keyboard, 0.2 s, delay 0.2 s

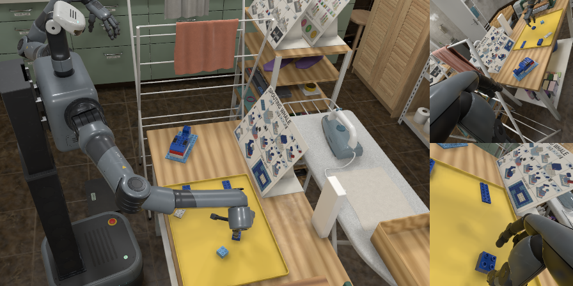R 177 1267 904, -1 100 -1, 37 1 93, 25, tips 17 18 124, 26 75 125, 6 44 75, -13 40 67. L -435 925 1672, 0 100 0, -93 0 38, 96, tips 17 13 122, 29 -106 123, 6 -107 125, -18 -107 121. Base. Camera 2129, 5 68 73, 100 -7 0

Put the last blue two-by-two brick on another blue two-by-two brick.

R> f12 x1 thumb 0 1 0 index 0 -1 0
